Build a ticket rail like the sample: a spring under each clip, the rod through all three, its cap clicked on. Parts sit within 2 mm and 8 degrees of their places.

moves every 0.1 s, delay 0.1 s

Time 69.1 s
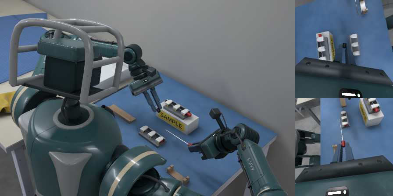C536 R538705463447567552570500571011e568668358 L509703509544581462415524454011e416660551

R501526513 L473514506484486504500
R501520508 L479523504488490503500
R500511504 L485528504491493502500
R500504501 L488530503493494502500e484510496
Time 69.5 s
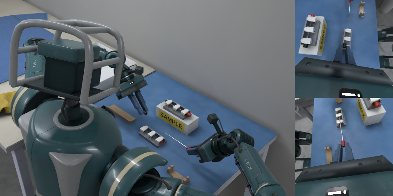C536 R538715469447567552571500571011e571670365 L498710511548574453425507435011e399668549

L490526502494495502500
L492519502496496501500
L496510501
hold
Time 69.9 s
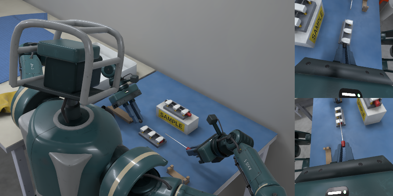C536 R538715469447567553571500571011e571670365 L494720512550571450429500429011e393672548

L500500500500500500500
hold
R500501500
R499508499499500499500 L501505499
R498515499 L502510499500501500500
R497518499499500499500 L503512499
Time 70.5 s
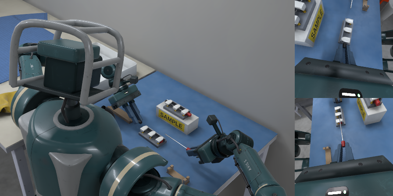C536 R538716469448567552571500571011e571670365 L494721512550571451429500429011e393672548

R497518500499501499500 L503511498
R496512502 L503507497
R495505505 L503504497
R496502504 L502501498
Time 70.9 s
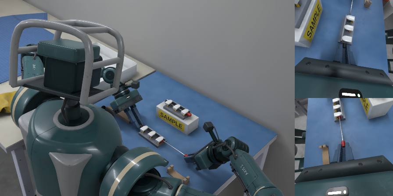C536 R536723469449569552571500570011e572672367 L495725511550571450429500430011e395674548

R498501502
R498501501
R499501502 L500500500
R499502501
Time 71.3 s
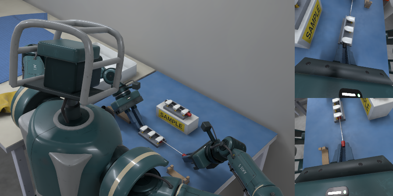C536 R535724470449569552571500570011e572672368 L496725511550571450429500430011e396674549

R499501501
R498501501
R498500502
R498500503
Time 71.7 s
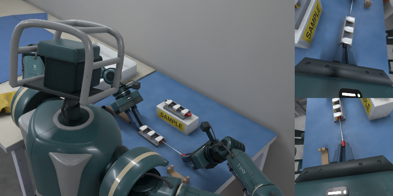C536 R534724471449569552571500570011e572672369 L496725511550571450429500430011e396674549

R498499503
hold
R499500500501500501500
R499500500
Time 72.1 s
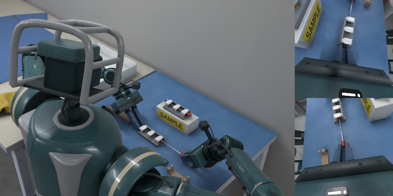C536 R534724471449569552571500570011e573672370 L496725511550571450429500430011e396674549

hold
hold
hold
R496500504
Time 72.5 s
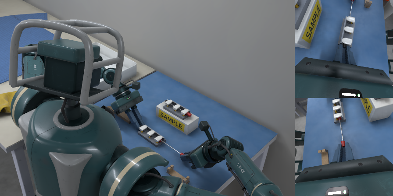C536 R533724471449568552571500570011e573672370 L496725511550571450429500430011e396674549

R493501508
R491501510501500501500
R490501510
R490500509
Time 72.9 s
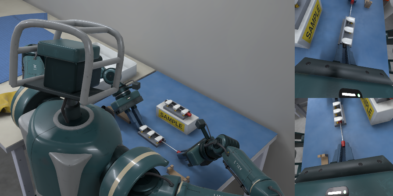C536 R530725475448567553571500570011e574672373 L496725511550571450429500430011e396674549

R490500509e503497512
R491500510e503496513
R491500510e502496515
R490500510e502497515
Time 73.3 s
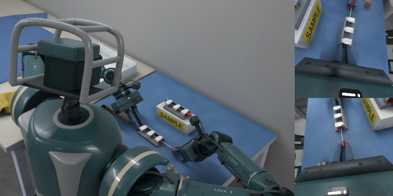C536 R526725479448567553571500570011e575671379 L496725511550571450429500430011e396673549

R490500510e502498514
R491500509e502497512
R491500509e501499513
R491500508e501498512
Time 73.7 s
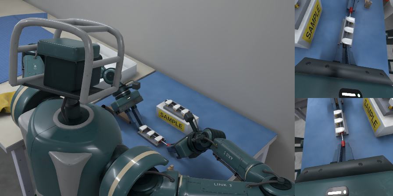C536 R522725483448567553571500570011e576670385 L496725511550571450429500430011e396673549

R493500508e501498510
R494499506e500498510
R495500505e500499508
R495499505e500499507
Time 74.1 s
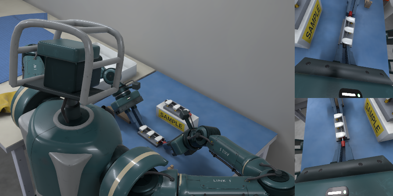C536 R519725486448567553571500570011e576669390 L496726511550571450429500430011e396674549

R496500504e500500506
R497500503e500500504
Re500498503
R499500500500499501500
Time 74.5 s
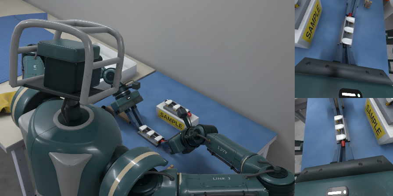C536 R518725488449567553572500570011e576669392 L496725511550571450429500430011e395674549

hold
hold
hold
R499500501 L501500499
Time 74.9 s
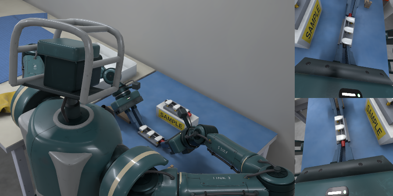C536 R517725488448567553571500570011e576669393 L496725511550571450429500430011e396673549

R498500502 L502500499
R497500503 L503500498
R496499504 L503500498
R495499504 L503500497
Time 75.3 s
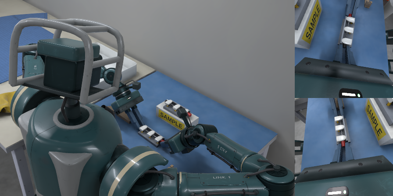C536 R517725488448567552571500570011e576669393 L496725511549571450429500430011e396673549

R494499505 L504500496
L504501495
hold
R496500503
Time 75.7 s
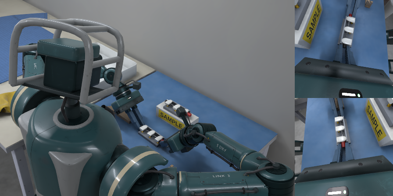C536 R517725489448568552571500570011e576668394 L496725511549572451429501430011e396673549

L503500495499501500500
hold
hold
R497499502 L502500497499500499500
R498499500 L501500498
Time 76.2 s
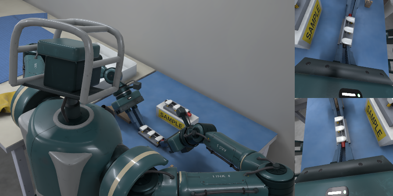C536 R517725489448568552571500570011e576668394 L496725511549572450429500430011e397673549

R499500499 L499501499
R500500498 L498501501
hold
hold
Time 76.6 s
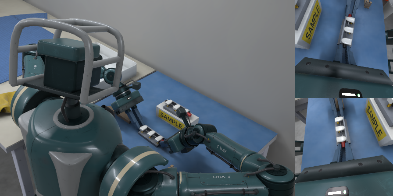C536 R517725489448567553571500570011e576669394 L496725510549571450428500430011e396673549

R501500499
R500500500500500500513 L500500501500500500513
hold
L500500500
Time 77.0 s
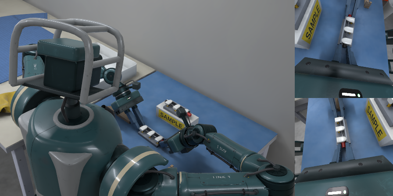C536 R517725489448567553571500570017e576669394 L496725511550571449428500430019e396673549

hold
R501499500 L500499500
R503495497 L497495503
R506489494 L494489506
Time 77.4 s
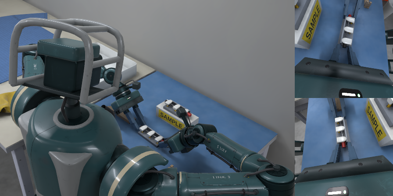C536 R517724489448567553571500570024e576669394 L496725511549571449428500430024e396673549

R509482491 L491482509
R511477489 L489476511
R513470486 L487470513
R513466485 L486466514
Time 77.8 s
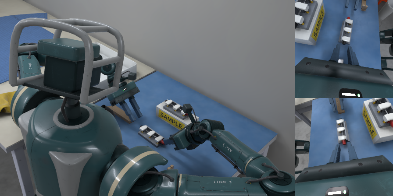C536 R521716484448567553571500570024e576667387 L492716515550571450428500430024e391672547

R511472488 L489472512
R507482493 L493481508500500501500
R504491497 L497491504
hold
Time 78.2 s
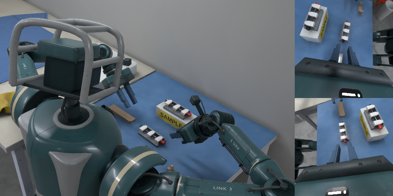C536 R525705480448567553571500570024e575665379 L487706519549571450429500430024e386669545

R500500500 L500500500
hold
hold
hold
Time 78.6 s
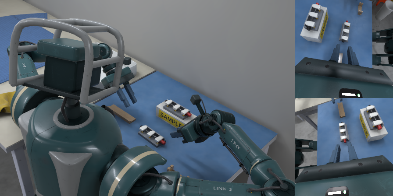C536 R525705480448567553571500570024e574665378 L487705520549571450429500430024e386669545

hold
hold
hold
hold
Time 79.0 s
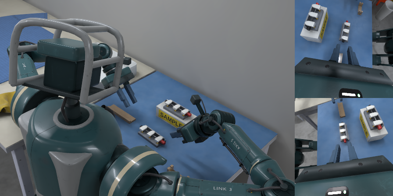C536 R525705480447567553571500570024e574665378 L487705520549571450429500430024e386669545

done
